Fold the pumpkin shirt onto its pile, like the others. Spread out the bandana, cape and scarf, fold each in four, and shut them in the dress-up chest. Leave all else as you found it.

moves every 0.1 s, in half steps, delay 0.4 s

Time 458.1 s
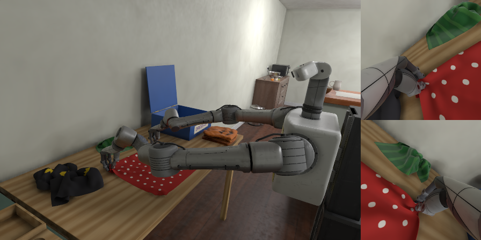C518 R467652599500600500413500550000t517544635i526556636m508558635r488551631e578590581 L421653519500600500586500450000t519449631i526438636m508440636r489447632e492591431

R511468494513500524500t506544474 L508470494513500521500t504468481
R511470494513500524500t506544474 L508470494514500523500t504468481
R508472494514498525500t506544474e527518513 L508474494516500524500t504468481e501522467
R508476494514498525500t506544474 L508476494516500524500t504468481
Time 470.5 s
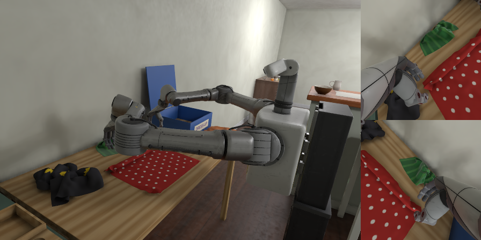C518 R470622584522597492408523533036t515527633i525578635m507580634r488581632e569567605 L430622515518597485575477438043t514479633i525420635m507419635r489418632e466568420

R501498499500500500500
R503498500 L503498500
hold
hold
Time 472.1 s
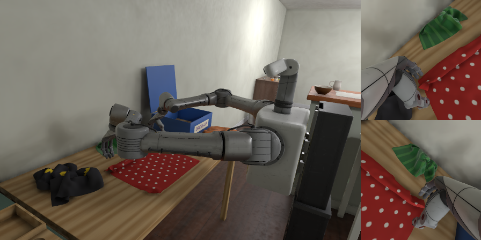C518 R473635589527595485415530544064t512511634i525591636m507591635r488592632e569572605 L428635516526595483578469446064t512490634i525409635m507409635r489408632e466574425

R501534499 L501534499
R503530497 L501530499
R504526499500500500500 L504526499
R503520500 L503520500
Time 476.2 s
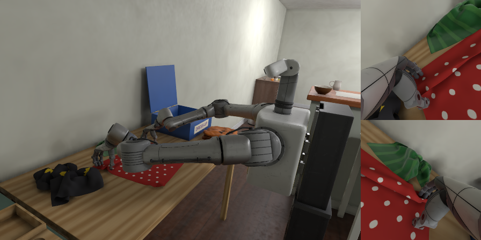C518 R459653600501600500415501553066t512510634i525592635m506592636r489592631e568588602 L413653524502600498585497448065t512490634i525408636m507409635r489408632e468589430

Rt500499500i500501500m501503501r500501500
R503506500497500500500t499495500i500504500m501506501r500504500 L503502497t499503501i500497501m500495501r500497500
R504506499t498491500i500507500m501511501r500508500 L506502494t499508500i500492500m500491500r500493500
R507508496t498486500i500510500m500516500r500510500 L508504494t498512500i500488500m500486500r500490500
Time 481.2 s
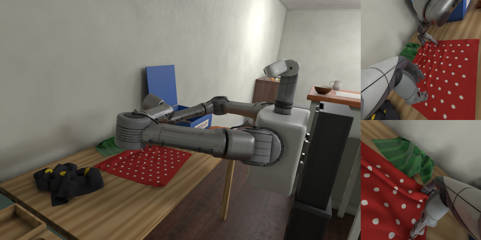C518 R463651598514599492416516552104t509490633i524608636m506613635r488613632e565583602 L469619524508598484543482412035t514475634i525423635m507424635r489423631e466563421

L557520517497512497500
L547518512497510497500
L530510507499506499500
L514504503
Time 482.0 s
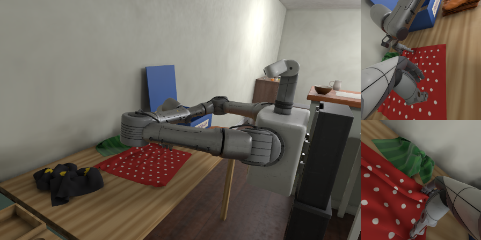C518 R463651598514599492416516552104t509490633i524608636m506613635r488613632e565583602 L494625531507597477525476406036t514475634i525423635m507424635r489423631e467567434

hold
L499500499
hold
L500500500
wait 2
L511500508500502500500
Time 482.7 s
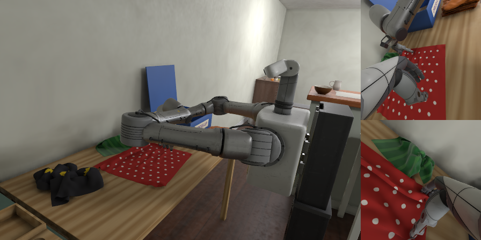C518 R463651598514599492416516552104t509490633i524608636m506613635r488613632e565583602 L494625531507597477525476406036t514475634i525423635m507424635r489423631e467567434

L523500520500504500500
L534504531499506501500
L540508537497506500500
L544512541497508500500
L544516541499510501500
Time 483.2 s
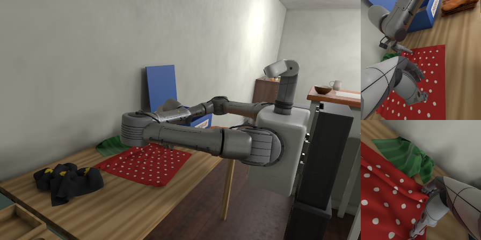C518 R463651598514599492416516552104t509490633i524608636m506613635r488613632e565583602 L495625532507597477524476406036t514475634i525423635m507424635r489423631e467567435

L541520538500510500500e513512549
L538524535500510500500e513512547
L533528530499510499500
L527530524499508499500
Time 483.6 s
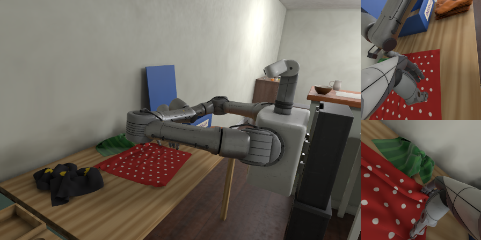C518 R463651598514599492416516552104t509490633i524608636m506613635r488613632e565583602 L503627540505597475519474405036t514475634i525423635m507424635r489423631e469568445

Rm500501500 L520532520499508501500
L514534517499506501500
L510538513499504499500
Rm499501501 L507544510499502499500
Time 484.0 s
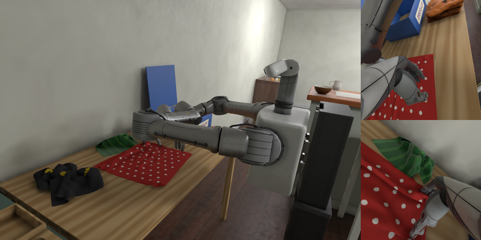C518 R463651598513599492416516552104t509490633i524608636m506613635r488613632e565583602 L510633547504596473512473405036t514475634i525423635m507424635r489423631e472571455

L507548507497500500500
L504548504
L504540501
L501532499500500500500
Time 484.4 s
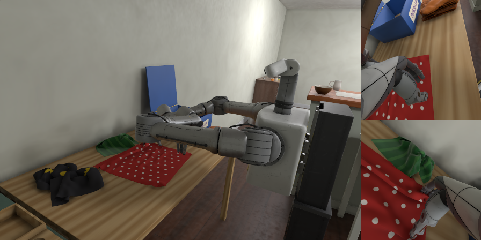C518 R463651598514599492416516552104t509490633i524608636m507613635r488613632e565583602 L513641551503596471508471405036t514475634i525423635m507424635r489423631e474575461

L500516500
hold
Rm499501500 L501498499500500500500
hold
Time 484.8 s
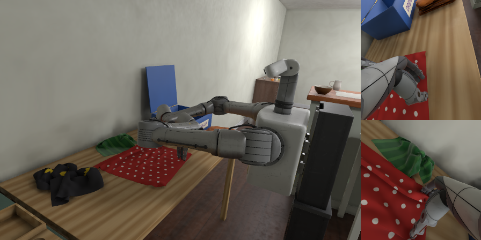C518 R463651598513599492416516552104t509490633i524608636m507613636r488613632e565583602 L514650552503595470509470405036t514475634i525423635m507424635r489423631e476582463

hold
L501500496
L503502492497500500500
L506502486
L510500482499502499500
Rm498501500 L511500477
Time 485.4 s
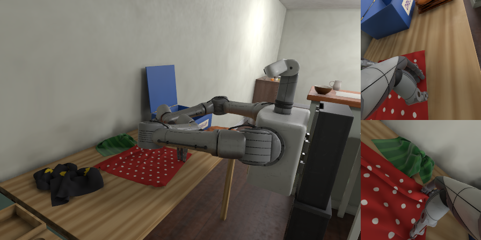C518 R463651598514599492416516552104t509490633i524608636m507613635r488613632e565583602 L514652552503595470509469405036t514475634i525423635m507424635r489423631e476583463

L513500476499502501500
L517500474499504501500
L518500476497504500500
Rm499500501 L517500474e497496494
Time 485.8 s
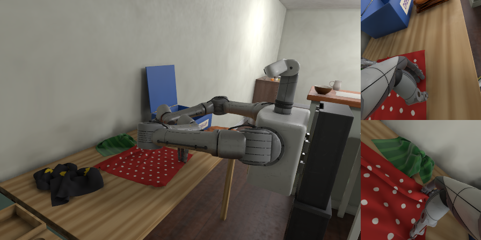C518 R463651598514599492416516552104t509490633i524608636m507613635r488613632e565583602 L515652549503595468508468405035t514475634i525424635m507424635r489423631e476583462

L517500474497502500500e497496494
L515498476499504499500e496498490
Rm500500501 L515500476499504499500
L515500476497504500500
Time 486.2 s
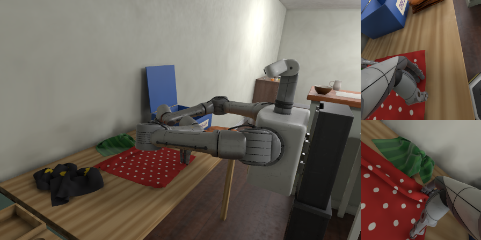C518 R463651598514599492416516552104t509490633i524608636m506613635r488613632e565583602 L518652544502595468506467406035t514475634i525424635m507424635r489423631e475583460

L515498476497504500500
L515498476497504500500
L513500479499504499500
L511500483
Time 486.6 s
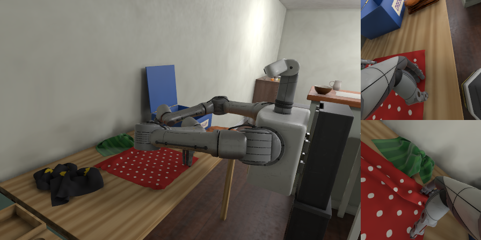C518 R463651598514599492416516552104t509490633i524608636m506613635r488613632e565582602 L522652539501594467504467406035t514475634i525424635m507424635r489423631e474583458

L510500487500502500500
L507500490
hold
hold
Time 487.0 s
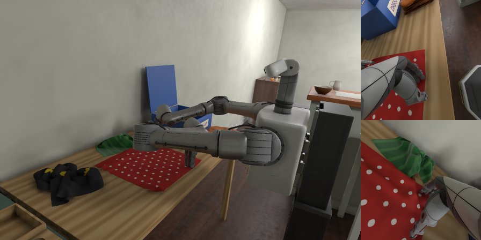C518 R463651598514599492416516552104t509490633i524608636m506613635r488613632e565582602 L524652535501594466501466406035t514475634i525423635m507424635r489423631e473583456

hold
R503498497497500497500t501506501i500501499m500497500r500496500 L500484500t499504500i499495500m500496500r500496500
R503490497t501509501i500498499m500493500r500493500 L500468500500498500500t499507500i499490500m500492500r500493500
R501480499497500497500t502511501i501495499m500489500r500490500 L497452500500496500500t498510500i500489500m500490500r500490500
R500472497497500497500t502511500i501494499m500489500r500490500 L496442499499496501500t498510500i501491500m500490500r500490500
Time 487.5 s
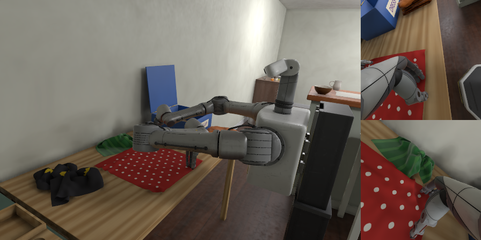C518 R463651598514599492416516552104t509490633i524608636m506613635r488613632e565582602 L525652533500594466500466406035t514475634i525423635m507424635r489423631e473583455

R500472497t502510500i500493499m500489500r500490500 L490438496500492500500
R501478496t502509500i500492500m500490500r500490500 L483440494501488501500i500498500
R501482499t501504500i500491500m500495500r500496500 L472442492503486500500
R500482500501500501500t501503500i500495500m500495500r500496500 L460442489503484500500e490456468
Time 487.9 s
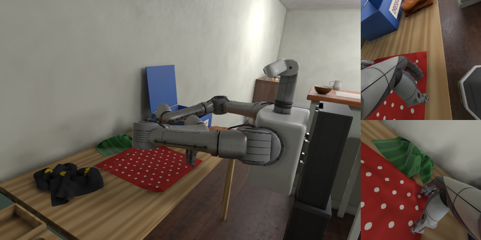C518 R463650598515598490416518552090t510499634i524604636m506606635r488606632e565581602 L525646534501594466502466406050t513482634i524414635m507416635r489416631e472579455

R500484500t500499500i500501500m500499500r500497500 L449444483503482500500
R501486499501500501500t500507500i500497500m500497500 L442446479503484503500
R501488501501500501500t500500499i500498500m500499500r500499500 L433452476503484503500
R501488501t500504500m500498500r500499500 L429456475503484500500
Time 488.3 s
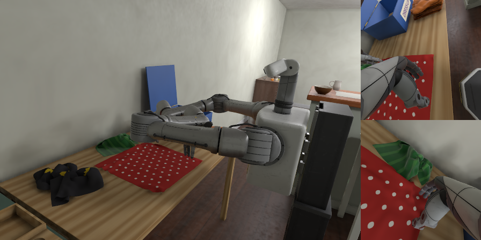C518 R463645598515598490417519552068t512510634i525594636m506594635r489594632e565579602 L521634533503594467509467406062t512489634i525410635m507410635r489409631e471571452

R500490500501500501500t500498500m500499500 L426460475503484500500
R500490500 L426466475503482500500
R500490500501500501500 L428472476503482503500
R501492501 L429480478503482503500
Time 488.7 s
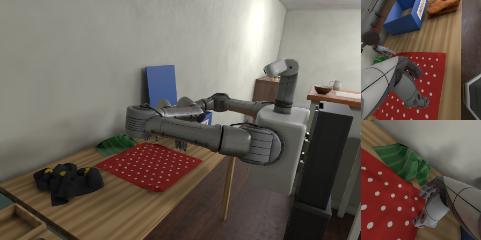C518 R463643598514599490416517552061t512513634i525590636m506591635r489592632e566578602 L509623529506595470521469407062t512489634i525410635m507410635r489409631e468563442

R501492501501500501500 L432486478503482503500
R500492500 L433490479503480503500
R501492499500500503500 L432492481503480503500
R501494499 L432492481503478503500
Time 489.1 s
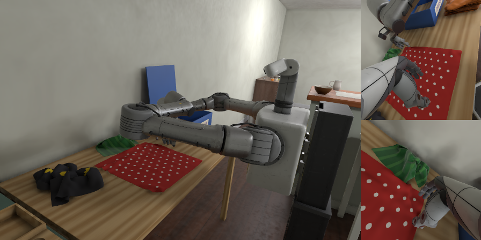C518 R462641599514599491416516552062t512512634i525590636m506590635r489591632e566577603 L494616524510596473533471410062t512489634i525410635m507410635r489409631e467559430

R501494501501500501500 L432494481503478503500
R501492501 L432494481503478503500
R503492500501500501500 L429494481503480503500e501498482
R503494500 L428494479503480503500e501498484
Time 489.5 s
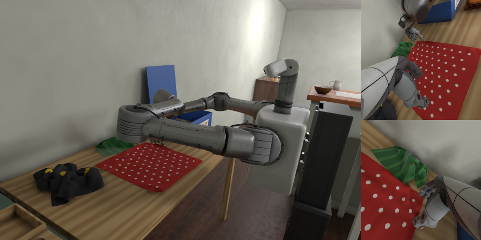C518 R462640599512599492416515552062t512512634i525590636m506590635r489591632e566577603 L479614520512596477545474415062t512489634i525410635m507410635r489409631e467558422

R501496501501500501500 L433494482503480503500e501500487
R501496501501500501500 L439496485503482503500
L450498488501486504500
R500496500501500501500 L463498489501490504500
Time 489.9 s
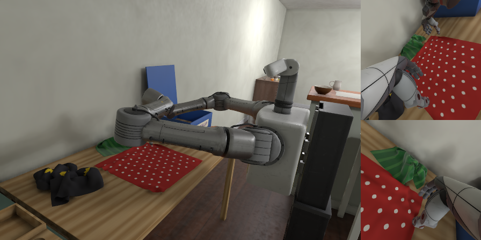C518 R462639599512599493416514552062t512512634i525590636m506590635r489591632e567576603 L464613517514597481559476423062t512489634i525410635m507410635r489409631e467558416

L482498493501494501500
hold
R504498499
hold
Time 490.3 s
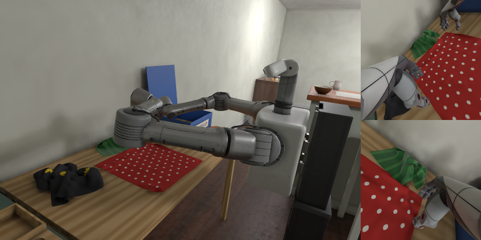C518 R462638600511599493416513552062t512512634i525590636m506590635r489591632e567576603 L451612514515598484568478430062t512489634i525410635m507410635r489409631e467558414

hold
hold
hold
hold
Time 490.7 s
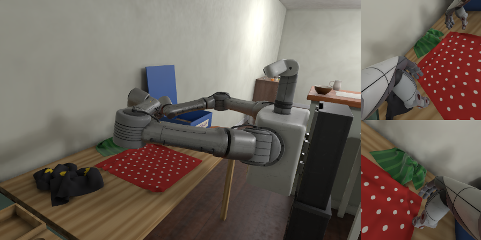C518 R462638600510599494416512552062t512512634i525590636m506590635r489591632e567576603 L448612513515598485570479432062t512489634i525410635m507410635r489409631e467558413

hold
L493504501501498501500
R503498500500500503500 L483508503500496503500
L472516506501496504500
R501500501501498501500 L465518507503494503500
R500500500501498501500 L458524509504492504500
R500500500501500504500 L456526510506492506500
R501500501501500504500 L456532510503492506500
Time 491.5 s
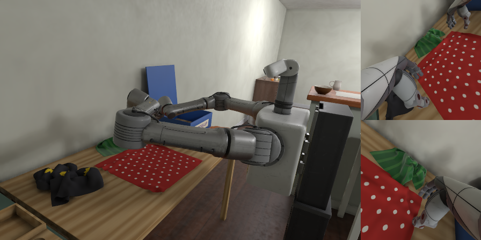C518 R462638600510599494416512552062t512512634i525590636m506590635r489591632e568577604 L446613513515598485571479433062t512489634i525410635m507410635r489409631e467559414

R501500501 L456532510503492506500
R501502501501498501500 L458532512504492507500
R501504501503498503500 L459534510506492506500
R501504501 L460536509506492506500e499524518
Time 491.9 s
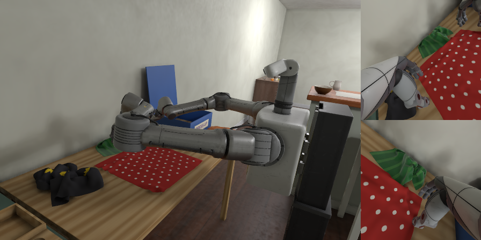C518 R461639600508600495415510552062t512512634i525590636m506590635r489591632e568577604 L437618515513598489575483436062t512489634i525410635m507410635r489409631e467563416

R501504501500500503500 L462536510504492507500
R500504500501500504500 L463536511504492507500
R500506503 L466538511504494507500
R500510503503498503500 L468540510504494507500
